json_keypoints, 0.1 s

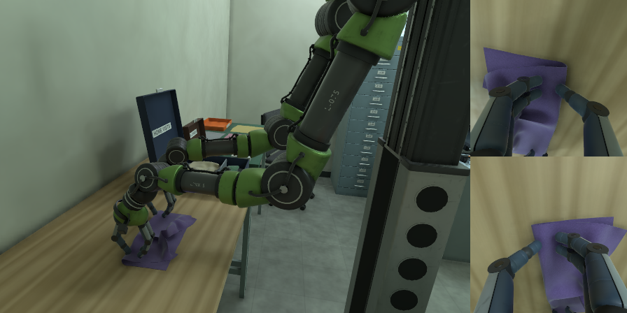R 614 -87 842, -2 1 -100, -100 -3 2, 20, tips 0 -19 145, 12 18 146, -12 18 147. L 592 133 842, -2 -2 -100, 99 13 -2, 20, tips 0 19 145, 12 -18 146, -12 -17 146. Base. Camera 219 775 1356, 15 -94 -31, -98 -17 5
{"right": {"points": [616.7, -89.2, 962.0, 634.1, -87.0, 841.5, 593.8, -88.0, 842.5], "thumb": [0.0, -19.4, 145.3], "index": [11.5, 18.2, 146.4], "middle": [-11.5, 17.8, 146.9]}, "left": {"points": [594.4, 135.6, 962.4, 612.1, 136.1, 842.1, 572.8, 130.8, 842.8], "thumb": [0.0, 19.1, 145.4], "index": [11.5, -18.0, 146.5], "middle": [-11.5, -17.3, 146.3]}, "base": [0.0, 0.0, 0.000]}

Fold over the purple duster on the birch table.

{"right": {"points": [616.5, -88.9, 960.1, 634.1, -86.7, 839.7, 593.5, -87.7, 840.6], "thumb": [0.0, -19.4, 145.4], "index": [11.5, 18.4, 146.5], "middle": [-11.5, 17.7, 147.0]}, "left": {"points": [594.4, 135.8, 960.6, 612.2, 136.3, 840.2, 572.8, 130.9, 841.0], "thumb": [0.0, 19.4, 145.5], "index": [11.5, -17.6, 146.6], "middle": [-11.5, -17.7, 146.4]}, "base": [0.0, -0.2, 0.000]}
